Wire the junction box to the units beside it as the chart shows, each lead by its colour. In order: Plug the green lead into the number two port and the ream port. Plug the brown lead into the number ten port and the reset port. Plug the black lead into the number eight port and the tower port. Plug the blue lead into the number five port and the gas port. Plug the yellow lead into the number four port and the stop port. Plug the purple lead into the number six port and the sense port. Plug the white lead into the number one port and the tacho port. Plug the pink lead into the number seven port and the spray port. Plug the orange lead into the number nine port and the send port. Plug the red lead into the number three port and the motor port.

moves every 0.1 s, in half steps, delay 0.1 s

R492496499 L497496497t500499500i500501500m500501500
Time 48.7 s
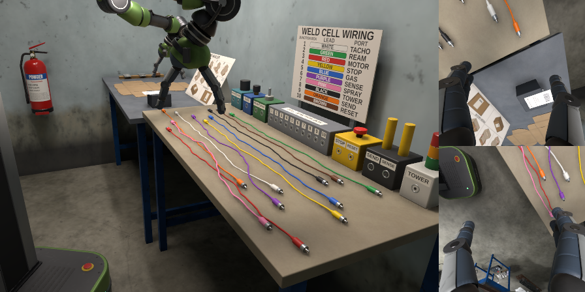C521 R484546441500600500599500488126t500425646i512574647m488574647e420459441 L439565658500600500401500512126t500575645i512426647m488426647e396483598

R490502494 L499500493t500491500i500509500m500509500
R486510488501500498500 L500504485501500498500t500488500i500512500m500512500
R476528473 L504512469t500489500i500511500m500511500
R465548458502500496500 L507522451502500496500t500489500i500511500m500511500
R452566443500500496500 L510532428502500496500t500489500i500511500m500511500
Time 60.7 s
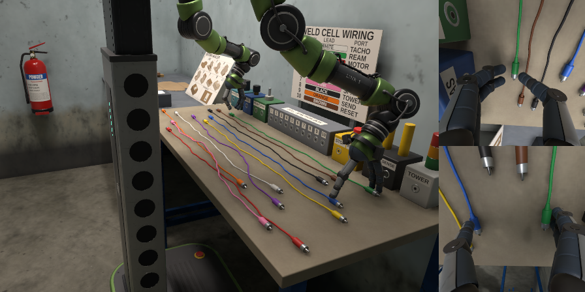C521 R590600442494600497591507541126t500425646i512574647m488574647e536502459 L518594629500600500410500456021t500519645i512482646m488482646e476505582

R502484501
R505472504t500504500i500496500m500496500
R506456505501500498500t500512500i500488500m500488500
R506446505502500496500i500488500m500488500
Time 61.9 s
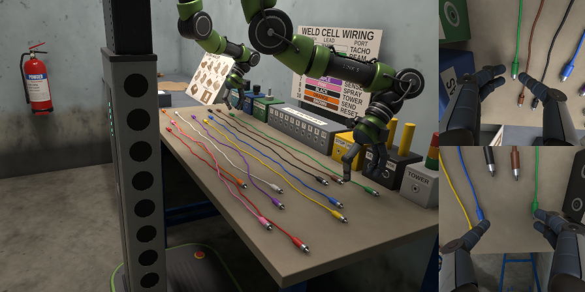C521 R593589443497600498591504542071t500455646i512543647m488543647e529504460 L518594629500600500410500456021t500519645i512482646m488482646e476505582

R505502504501498498500t500512500i500488500m500488500
R506502505t500512500i500488500m500488500
R507504508t500512500i500488500m500488500
R509504509501498498500t500504499i500497499m500497499
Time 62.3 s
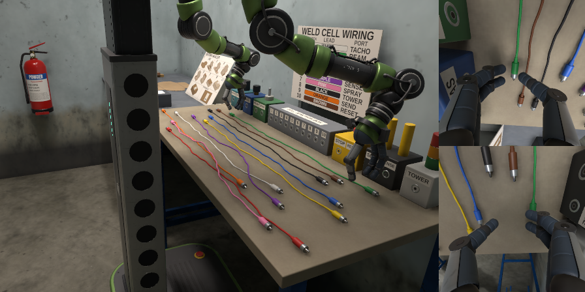C521 R594589444497600499591503542042t500470646i512529647m488529647e530504460 L518594629500600500410500456021t500519645i512482646m488482646e476505582

R507504508t500514496i500489497m500489497
R507502508501498498500t500503499i500498499m500498499
R507502508501498498500t500512496i500490498m500490498
R507502508501498498500t500498502i500500502m500500502
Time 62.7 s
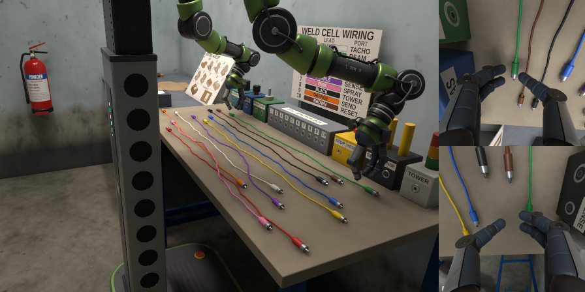C521 R595590445498600499590502543020t500482644i512519645m488519645e532504460 L518594629500600500410500456021t500519645i512482646m488482646e476505582

R506504505501498498500t500505499i500496500m500496500
R506502505501498498500t500514494i500488496m500488496
R505502502t500497502i500502501m500502501
R505500502501498498500
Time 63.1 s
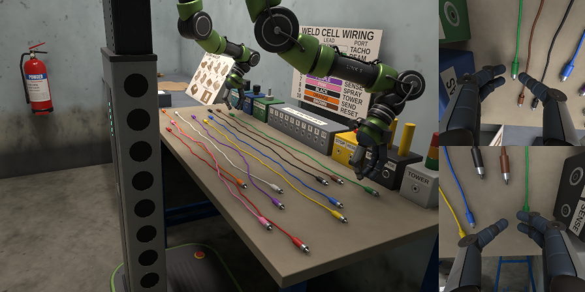C521 R597591446499600499590501544008t500488642i512513645m488513645e533503461 L518594629500600500410500456021t500519645i512482646m488482646e476505582

hold
R499500502t500495501
R499500502i500501500m500501500
R499502502
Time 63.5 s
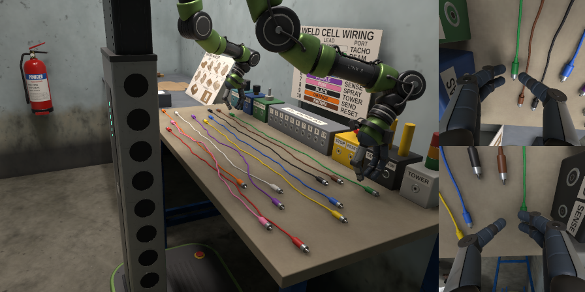C521 R598591447500600500589500545021t500481646i512519647m488518647e533503461 L518594629500600500410500456021t500519645i512482646m488482646e476505582

R504502502
R505504502
R507504503
R509506504
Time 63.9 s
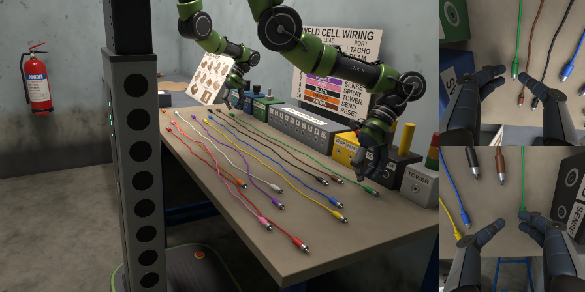C521 R598592447500600500589501545021t500480645i512519647m488519647e534503461 L518594629500600500410500456021t500519645i512482646m488482646e476505582

R511508505
R513508506
R512508508
R510508507
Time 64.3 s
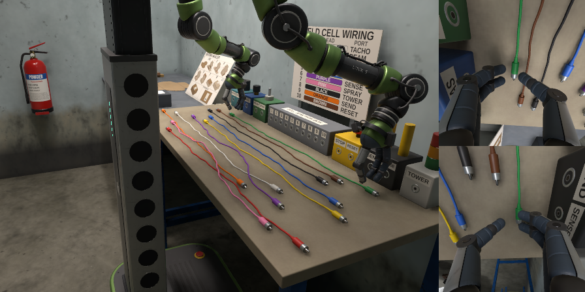C521 R601593448500600500589501545022t500480645i512519647m488519647e537501461 L518594629500600500410500456021t500519645i512482646m488482646e476505582

R510506507
R509506504
R505504502
R504502502
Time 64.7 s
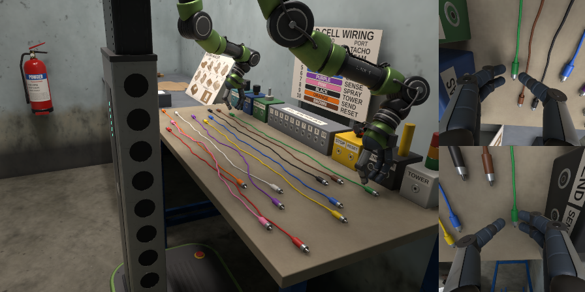C521 R602594449500600500589501545022t500480645i512519647m488519647e541500461 L518594629500600500410500456021t500519645i512482646m488482646e476505582

hold
hold
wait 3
R498508499500502500500 L497508497
R500516500500504500500 L496518494500498500500
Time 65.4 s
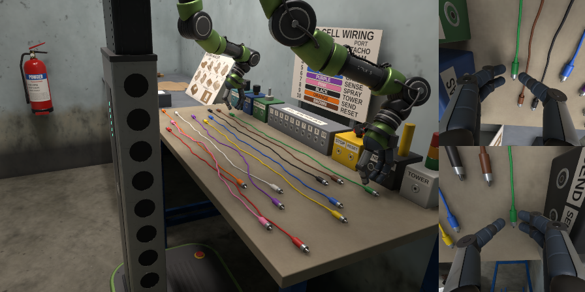C521 R603595449500600500589500545022t500480645i512519647m488519647e542500461 L518594629500600500410500456021t500519645i512482646m488482646e476505582

R502530501500506500500 L494532493500496500500
R502540501500508500500 L494542493
R502540501 L495542496
R498534499 L497536497
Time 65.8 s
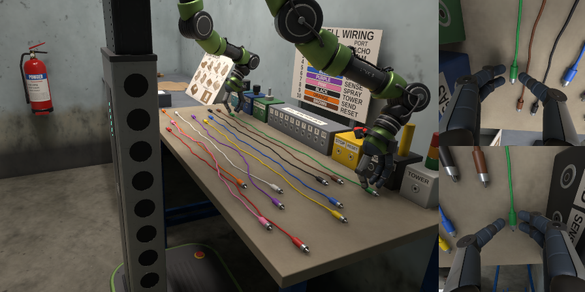C521 R603599449500600500590501543022t500480645i512519647m488519647e546497461 L518599628500600500411500455021t500519645i512482646m488482646e477505583

hold
hold
R496510500t500504500i500496500m500496500 Lt500496500i500504500m500504500
hold
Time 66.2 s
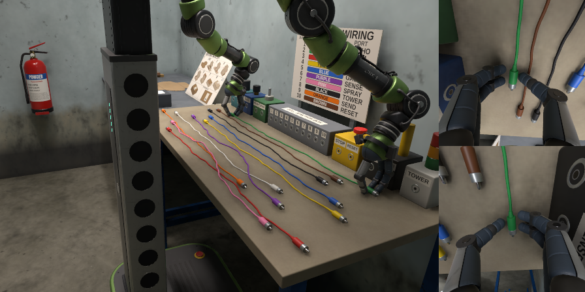C521 R604602449500600500591500541021t500480645i512518646m488518646e552494460 L518602628500600500411500455020t500520645i512482646m488482646e479504585

hold
Rt500504500i500496500m500496500 Lt500496500i500504500m500504500
Ri500496500m500496500 Li500504500m500504500
Lt500496500
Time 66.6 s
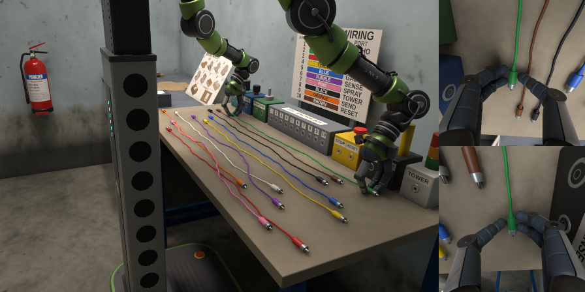C521 R604602449499600500591501541016t500481645i512514646m488514646e553494460 L517602628499600500411499455015t500518645i512486646m488486646e479504585

Rt500504500i500496500m500496500 Lt500496500i500504500m500504500
R497510501m500496500 Lt500501500i500504500m500504500
Rt500499500i500496500 Lt500495498i500503499m500503499
Rt500505498i500497499m500497499 Lt500483493i500510495m500510495
